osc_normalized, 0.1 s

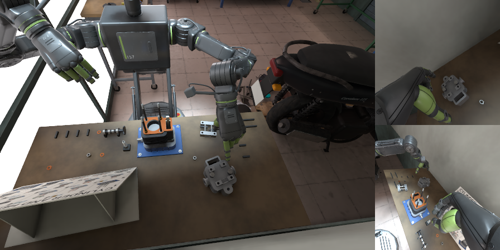R 422 -101 1141, -15 21 -97, 82 58 -1, 6, tips 15 37 124, 24 57 125, 6 57 126, -10 40 66, -22 40 59. L 603 284 990, 3 4 -100, -99 -13 -4, 72, tips 15 12 123, 15 -106 123, 6 -44 74, -10 -40 66, -22 -39 59. Base. Camera 857 125 1498, -55 9 -83, 11 99 3

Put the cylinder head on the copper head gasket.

[0.000, 0.000, 0.000, 0.000, 0.000, 0.000, 0.88, 0.000, 0.000, 0.000, 0.000, 0.000, 0.000, 0.000, 0.000, 0.000, 0.000, 0.000, 0.000, 0.000, 0.000, 0.000, 0.019, 0.002, -0.032, -0.002, -0.002, 0.115, -0.50, 0.000, 0.000, 0.000, 0.000, 0.000, 0.000, 0.000, 0.000, 0.000, 0.000, 0.000, 0.000, 0.000, 0.000, 0.000, 0.000, 0.000, 0.000]
